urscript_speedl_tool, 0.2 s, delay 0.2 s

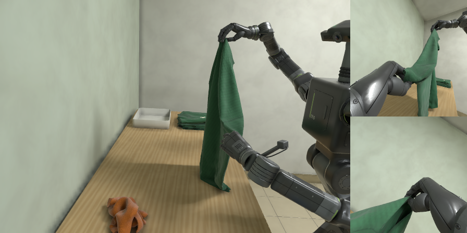R 226 9 1267, -73 67 -16, -65 -74 -14, 0, tips 9 53 119, 20 54 125, 2 60 127, -12 51 122, -28 52 109. L 236 362 892, 12 42 90, 65 65 -39, 0, tips 15 -50 120, 21 -60 126, 4 -57 124, -12 -52 122, -27 -54 109. Base. Camera 678, 1 29 96, 100 -5 0

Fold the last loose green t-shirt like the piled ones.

speedl(in_tool([-0.026, -0.007, -0.008, 0.00, 0.00, 0.00]), a=5) # right
rq_move(255) # right
set_thumb([0.000, 0.000, 0.000]) # right
set_index([0.000, 0.000, 0.000]) # right
set_middle([0.000, 0.000, 0.000]) # right
set_ring([0.000, 0.000, 0.000]) # right
set_little([0.000, 0.000, 0.000]) # right
speedl(in_tool([0.039, -0.048, -0.137, -0.24, -0.58, 0.12]), a=5) # left
rq_move(255) # left
set_thumb([0.000, 0.000, 0.000]) # left
set_index([0.000, 0.000, 0.000]) # left
set_middle([0.000, 0.000, 0.000]) # left
set_ring([0.000, 0.000, 0.000]) # left
set_little([0.000, 0.000, 0.000]) # left
set_base([0.000, 0.000, 0.00])
